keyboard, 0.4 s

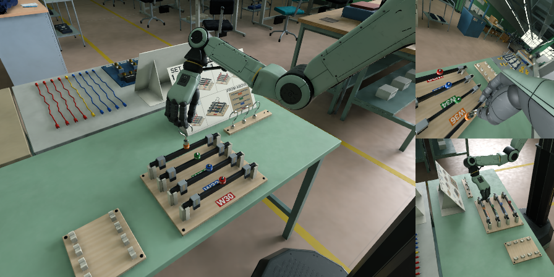R -61 506 710, 0 100 0, -51 0 -86, 14, tips 20 39 149, 27 73 150, 5 72 150, -16 73 145. Base. Camera 709, 1 63 77, 100 -2 0

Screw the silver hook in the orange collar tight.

> d1 f7 w2 q12
